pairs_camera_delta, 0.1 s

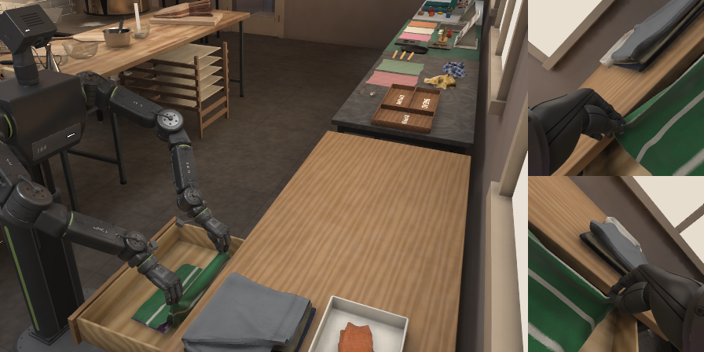R -260 357 1370, 17 90 40, 88 4 -46, 0, tips 14 43 101, 20 48 106, 2 43 105, -11 38 102, -23 41 91. L -144 251 1564, 16 91 39, -85 -7 52, 0, tips 10 -35 105, 18 -42 105, 3 -43 107, -11 -38 102, -24 -40 92. Base. Camera 1836, 1 -87 -49

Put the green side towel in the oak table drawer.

R: position x=-12 y=+0 z=+8 thumb thumb_x=+3 thumb_y=+20 thumb_z=-13 index index_x=-3 index_y=-20 index_z=-9 middle middle_x=+2 middle_y=-7 middle_z=-4 ring ring_x=+0 ring_y=+0 ring_z=+0 | L: position x=-12 y=+1 z=+7 rotation rx=+0.3 ry=-0.2 rz=+0.4 thumb thumb_x=+7 thumb_y=-37 thumb_z=-19 index index_x=-3 index_y=+21 index_z=-11 middle middle_x=+1 middle_y=+12 middle_z=-6 ring ring_x=+0 ring_y=-1 ring_z=+0 little little_x=+0 little_y=-1 little_z=+0 | base forward=+0 left=+0 turn_left=+0.0
